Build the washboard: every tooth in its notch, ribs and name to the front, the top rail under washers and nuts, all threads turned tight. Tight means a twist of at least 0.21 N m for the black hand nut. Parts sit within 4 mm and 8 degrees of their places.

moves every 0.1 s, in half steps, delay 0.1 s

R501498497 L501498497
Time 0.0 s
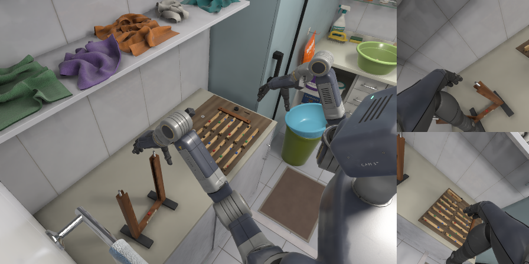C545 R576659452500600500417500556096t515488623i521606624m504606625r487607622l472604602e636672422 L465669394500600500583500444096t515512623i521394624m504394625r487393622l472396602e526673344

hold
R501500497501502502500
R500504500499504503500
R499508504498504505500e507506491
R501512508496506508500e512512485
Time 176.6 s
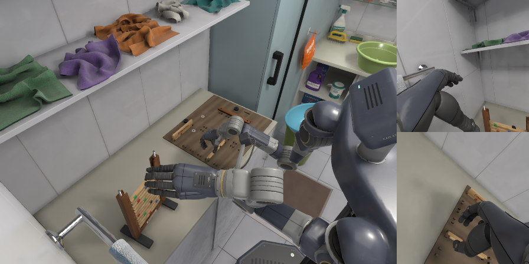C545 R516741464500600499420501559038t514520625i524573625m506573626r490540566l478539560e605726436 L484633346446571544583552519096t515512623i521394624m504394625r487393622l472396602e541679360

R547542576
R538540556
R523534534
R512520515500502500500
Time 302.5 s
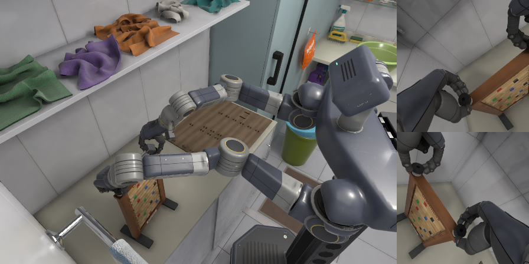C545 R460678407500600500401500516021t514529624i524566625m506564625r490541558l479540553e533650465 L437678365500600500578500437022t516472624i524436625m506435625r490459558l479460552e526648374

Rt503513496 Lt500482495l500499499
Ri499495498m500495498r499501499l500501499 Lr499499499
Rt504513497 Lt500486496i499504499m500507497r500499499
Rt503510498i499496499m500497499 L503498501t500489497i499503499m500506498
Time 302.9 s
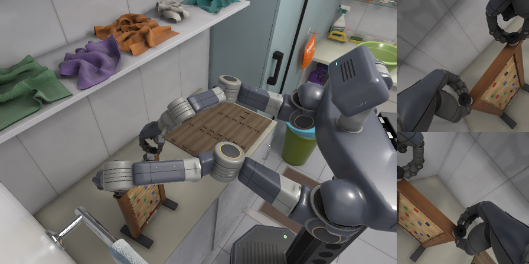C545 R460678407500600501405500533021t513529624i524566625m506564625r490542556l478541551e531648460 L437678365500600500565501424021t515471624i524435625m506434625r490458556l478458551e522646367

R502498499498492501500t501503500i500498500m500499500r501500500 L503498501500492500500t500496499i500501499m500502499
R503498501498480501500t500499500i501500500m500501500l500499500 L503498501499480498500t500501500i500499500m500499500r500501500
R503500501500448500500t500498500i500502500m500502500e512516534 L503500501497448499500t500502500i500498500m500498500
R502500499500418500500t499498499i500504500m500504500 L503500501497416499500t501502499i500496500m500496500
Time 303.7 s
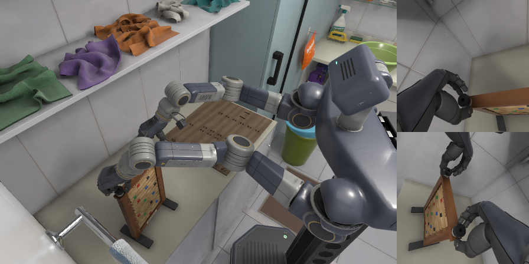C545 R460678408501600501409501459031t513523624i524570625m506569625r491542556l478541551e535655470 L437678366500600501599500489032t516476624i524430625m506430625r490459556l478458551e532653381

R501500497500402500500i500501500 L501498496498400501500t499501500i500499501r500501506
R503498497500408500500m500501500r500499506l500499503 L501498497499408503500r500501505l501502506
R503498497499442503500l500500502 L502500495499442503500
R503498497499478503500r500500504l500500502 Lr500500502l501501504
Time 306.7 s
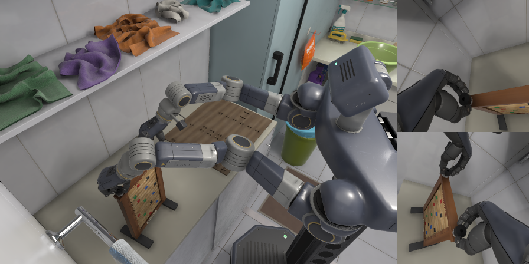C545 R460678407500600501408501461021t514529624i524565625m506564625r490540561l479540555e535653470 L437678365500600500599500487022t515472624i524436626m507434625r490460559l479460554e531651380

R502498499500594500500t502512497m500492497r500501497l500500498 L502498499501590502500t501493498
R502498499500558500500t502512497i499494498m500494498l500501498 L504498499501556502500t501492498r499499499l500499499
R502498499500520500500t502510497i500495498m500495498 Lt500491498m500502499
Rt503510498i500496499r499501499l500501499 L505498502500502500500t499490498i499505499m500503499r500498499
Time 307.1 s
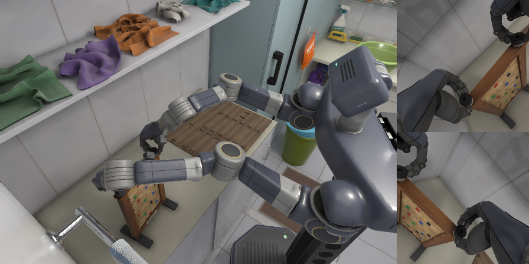C545 R460678407500600500405500532021t514528624i523564625m506564625r490541558l479541552e532646461 L437678365500600500567500426023t516473624i524435625m506435625r490459557l478459551e522646368

Rt503509498m500496498 Lt499488498
Rt502507499i499497500m500497499r500501499 L503498501t500491498i500504499
R504498499500492500500t500503500i500499500m500499500r501500500 L503498501500494500500t501497500i500501500m500501500r500501500
R504500499499480498500t499499500i500500499m500501500 L503498501500482500500t501501500i500499500m500499500
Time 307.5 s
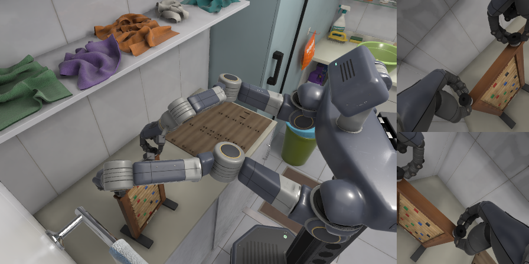C545 R460678407500600500406500533022t515527624i524565625m506564625r490541557l478542552e531646460 L437678365500600500567500425023t515473625i523436626m506435625r490457556l478458551e522646367

R504500499499448498500t499498500i500502500m500502500 L503500501500450500500t501502500i500497500m500498500e526508542
R504500501500416500500t499496500i500503500m500503500 L503500501498418501500t501503500i500496500m500496500
R504500501498404501500t500496500i500504500m500504500 L504498501498404501500t500504500i500495500m500496500
R503498501498402501500i500504500m500506500r499499504l500499501 L504498499500402500500t500502500i500495500r500501502l500501501
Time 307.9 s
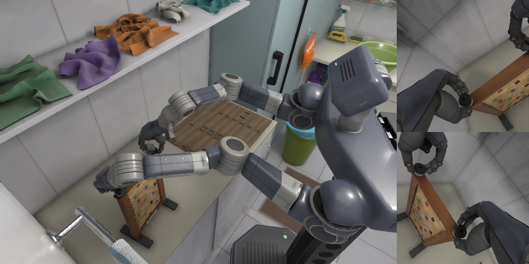C545 R460678407501600501400501495027t514525625i524567625m506567626r491541557l478542551e534650467 L437678365500600500589500454028t515475625i524433626m506432625r490459556l478458551e528648376

R500498500500402500500t501499500l501497503e502530506 L501500497500402500500i500497500m500498500r500500504l500500503e523532528
R499500498500402500500m501502500r499501505l501497506 L501500497498402501500r500501503l500501504
R501500497500400500500t501500500r500500505l500499504 L501500497498400501500r500501506l501503504
R503500497501406502500r500500504l500500502 L501500497500406500500l501502504
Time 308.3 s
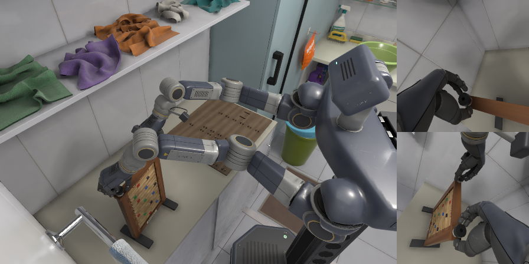C545 R460678407501600500429501429034t514522625i524571625m506572626r490541561l479539555e534657468 L438678365500600500597500526034t515477625i524429626m506429625r490459559l478459554e534656384

R503498497499442503500r500499503l500500502 L502498495501442502500r500500504l501501504
L502498495501480502500r500500502
Lr500500502
Rl500500502 Ll500500501
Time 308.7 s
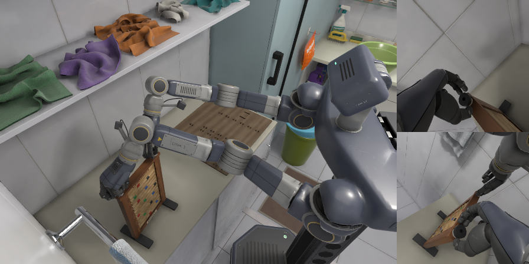C545 R460678407500600499467500406034t515523625i524571625m507572626r490540565l479539558e531656461 L437678365500600500576501565034t515477625i524429626m506429625r490460565l479461559e531657381

hold
hold
R500500500 L502500499
hold
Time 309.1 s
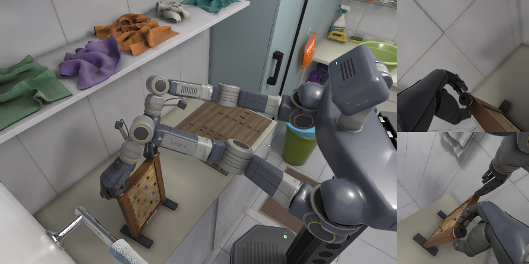C545 R460678407500600500467500406034t515523625i524571625m507572626r490540566l478539560e531656461 L437678365500600500576501565034t515477625i524429626m506429625r490460566l479461560e531657381

hold
hold
Rt500505500i500495500m500494500 Lt500494500i500506500m500505500
L502500499
Rt500505500i500495500m500494500 Lt500494500i500506500m500505500
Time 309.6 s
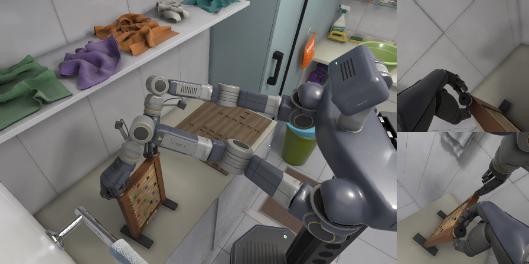C545 R460678407500600500467500406034t515523625i524571625m507572626r490540566l478539560e531656461 L437678365500600500576500565033t515477625i524429626m506429625r490460566l479461560e531657381

Ri499499499m500498499 Lt500498499i500502499m500501499
Rt501508498i499496499m499496498r500500499l501500498 Lt500492498i499504499m500503499r500499499l500500499
Rt501514496i499494498m499494497r500500497 Lt501486496i499506498m500506498r500500497l501500497
Rt501514496i499493499l501500497 Lt501484495i499507498m500507497
Rm500494498r500500497 Lt501489497i499506498m500506498r500500497l501499497
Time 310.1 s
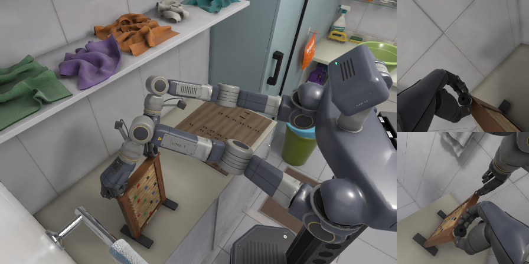C545 R460678407500600500466500406023t515528624i524566625m506565625r490540565l479539559e531656461 L437678365500600500576500565023t515472624i524434625m506433625r490460565l479461559e531657381

Rt501514496i499492498m500493498r500500497l501500497 L504498499502502499500t500490497r500500497l501500497
R504498499500502500500r500500497 L504498499502504499500
R504500499500506500500m500494498r500500497l500500498 L504498499500506500500t500489497r499500497l500500498
R504500499501508502500t502513496i499493498r500501497l500500498 L504498499500508500500
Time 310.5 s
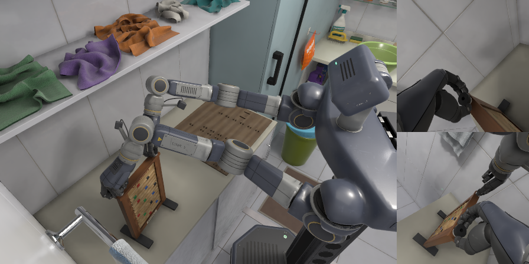C545 R460678407500600500466500406021t515529624i524565625m506565625r490540561l479539556e531656461 L437678365500600500576500565022t516471624i523435625m507433625r491460561l480461555e531657381

R504498499503526501500e507500519 L504498499500526500500r500499497l500499498e507496506
R502498499502558499500i499494498m500495498r500501498l500501498 L504498499500558500500
R502498499500582500500 L504498499500580500500
R504498499500588500500e515488531 L502498499500588500500t501487497m499506498r499499499l500499499
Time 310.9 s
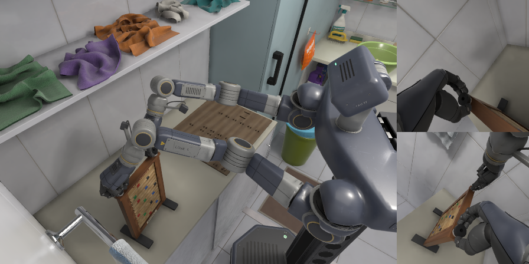C545 R460678407500600501451501413021t514528624i524565625m506564625r490541558l479539553e533657466 L437678365500600500586500551022t515471624i523435625m507433625r490460558l479460553e534656383

R504498499500588500500t502515496i499493498m500494498r499501499l500501499 L502498499500590500500t501485495i499507498m499507497r499499499
R501500497500588500500t502517495i499491498m500492497 L501498497501588502500t501488497i500505499m500506498e472464470
R501498497500588500500l500501499e493462481 L501498497501580502500r500499499l500499499
R501498497500590500500r500501499l500501499 L502496499501566502500t500486496
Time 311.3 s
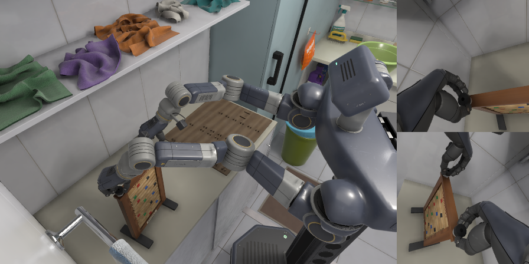C545 R460678407500600501405500468021t514529624i524565625m507565625r490541557l478541552e535653470 L437678365501600500598499480021t515471624i523436625m506434624r490459557l479459552e531651381

R501498497500570500500 L500496500501544502500t500484495i499506498m500506498r500499499
R502498499498534501500 L500498500500520500500t501483495r500499499
Rt504516496i498493498m499493498r500501500 Lt500482495i499507499m500508498
R502498499500500500500t504515496m499494498 L503496501498500501500
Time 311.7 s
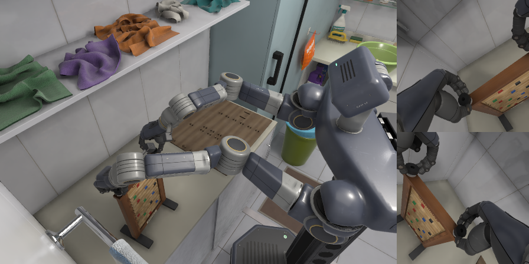C545 R460678407500600500401500516021t513529624i524565625m507565625r490542556l478542551e533647464 L437678365500600501585500448021t516472624i524436625m506434625r490458556l478458551e527648375

Rt503514496 Lt500483495
Ri499494498m500495498 L502498499t500485495i499505498m499506497
Rt503513496 Lt500488497i499503499m499505498
R502498499500496500500t501507498i500497499m500498499 Lt500494498i500502499m500502499
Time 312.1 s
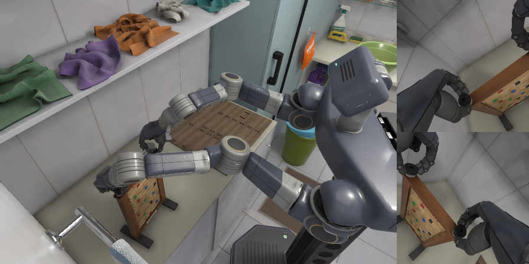C545 R460678407500600500401500516021t514528624i523565625m506564625r490543556l478542551e533647464 L437678365500600500585500448021t515472624i524437626m507435625r490457556l478458551e527648375

R502498499500488500500t500501500i500500501m499500500 Lt500499500i500500501m501500500
R502498499500468500500t500499500i500502500m500502500 L502498499500484500500t500501500i500499500m501498500
R502500499499438498500t500498500i500503500m500503500e514518531 L502498499499456498500t500502500i500497500m500497500
R503500501499420498500t500497500i500504500m500504500 L503500501497432499500t500502500i500496500m500496500
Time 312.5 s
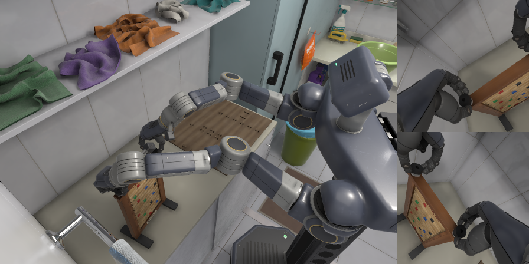C545 R460678407500600501400500509024t515526624i524566626m506564625r490543556l478542551e534649466 L437678365500600501586500449024t515474625i524436626m507434625r490457556l478458551e528648376

R503498503498414501500t500497500m500504500 L504500501498420501500t500504500i500493500m500495500r500501502l500501501e530530536
R503500501498412501500i500502500m500504500r500499501l500499501 L504500499500414500500t500503500m500497500r500502506l501503503
R502498499500412500500r500500503 L501498497500412500500r500502506l500501504
R502500495501412502500i500501500r500499504l501498505e482508468 L501500497500424500500i500499500r500502504l500501503
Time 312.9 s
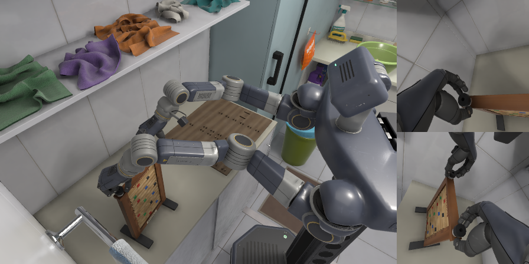C545 R460678408501600500417500444032t515523624i524570625m506570625r490543556l478541551e535655470 L437678365500600500600500507034t515478625i524430626m507429625r490459558l478459552e534654383

R503500497501412502500i500501500r500499503l501499504 L503500497500442500500r500500505l500499504
R503500497501432502500r500497504l501498504 L503498497500464500500l501501504
R505500496500468500500r500498504l500500504 L503500497500484500500l501501504
R504498499500492500500
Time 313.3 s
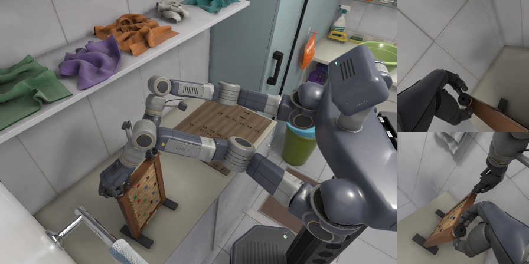C545 R460678407500600500464500407033t515523624i524571625m506571625r490541561l478539556e531656462 L437678365500600500587500550035t515478624i524428626m507429625r490460565l478460557e533656383

Rr500500502l500500503 Lr500500501
Rr500500502
hold
Rt500504500i500496500m500496500 Lt500495500i500505500m500504500
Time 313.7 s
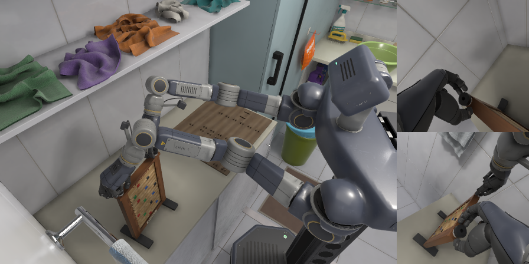C545 R460678407500600500467500405033t515523624i524571625m506571625r490540565l478539560e531655461 L437678365500600500586500551035t515478624i524428626m507429625r490460566l479461559e533656383

Rt500505500i500495500 Li500506500m500505500
Ri500495500m500496500 L501498497t500495500i500506500m500505500
Rt500501500i500496500m500496500 Li500502500m500501500
R504498499503502501500t501504499i500498499m500499499 Lt500496499i500502499m500502499r500500499
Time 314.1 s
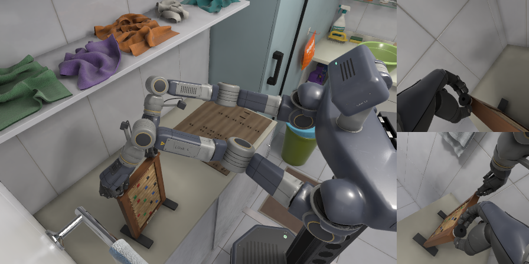C545 R460678407500600500467500406026t515526624i524566626m506567625r490540565l478539560e531655461 L437678365500600500586500551025t515473625i524434626m507433626r490460566l479461559e533656383

Rt501511497i499496498m500497498r500501498l501501498 Lt501489497i499505498m499505498r500500497l500500498
R503498501500504500500t501514496i499495498m500496498r500500497 Lt501484495i499507498m499508497
R502498499498506501500i499494499r500500497l501501497 Lr500500497l501500497
R504498499500514500500i499493499m500495499r500500497 L503498497500504500500t501484496i499508498m500509497r500500497
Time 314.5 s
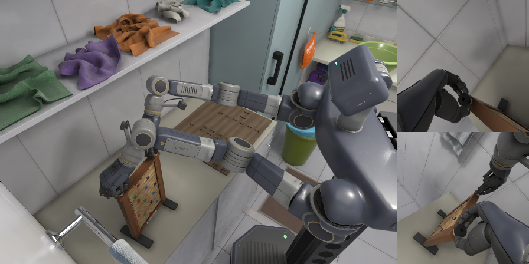C545 R460678407500600500465500406023t515528624i524566625m506566624r490540563l479540558e531655462 L437678365500600500586500551021t515471624i524436625m506433625r490460564l479461558e533656383

R502498499500548500500t501513497i499492498m500494498r500500497l501500498 L503498497500528500500l501499497
R501498497500582500500t502514497m500493498r500500497l500500498e519502546 L503498497500556500500t501484495i499508498m500510497r500500497e507488506
R502498499501596502500t502515496i499492498r500500497l500500498 L504498499500578500500m500508497r500500497l500500498
R502498499500596500500t502518495i499492498m500493498l500500498 L504498499500590500500t500485495i499507498l500500498
